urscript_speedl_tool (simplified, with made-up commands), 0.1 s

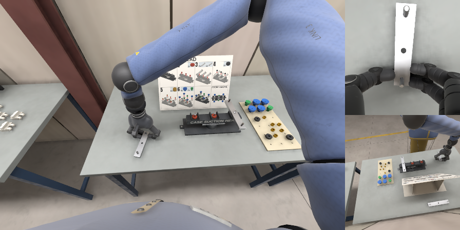R -142 574 351, 0 100 0, -98 0 21, 24, tips 0 -25 157, 15 22 159, -15 22 159. Base. Camera 575, 0 76 66, 100 0 0

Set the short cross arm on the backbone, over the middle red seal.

speedl(in_tool([-0.001, 0.004, -0.046, 0.00, 0.00, 0.00]), a=5)
rq_move(240)
set_thumb([0.000, 0.000, 0.000])
set_index([0.000, 0.000, 0.000])
set_middle([0.000, 0.000, 0.000])
set_base([0.000, 0.000, 0.00])
